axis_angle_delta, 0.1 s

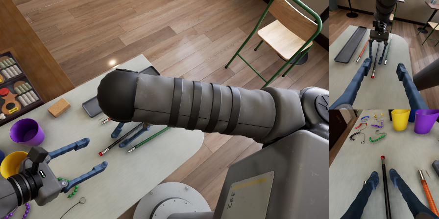R 433 -135 20, 31 77 -56, 93 -38 0, 30. L 442 -21 168, -32 -77 -55, -92 39 0, 70. Camera 269 58 763, 9 -46 -89, -89 -43 13

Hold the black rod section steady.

right position: 0.1 0.0 0.0; rotation: -0.46 -0.49 -0.74 0.2; gripper: 3.0
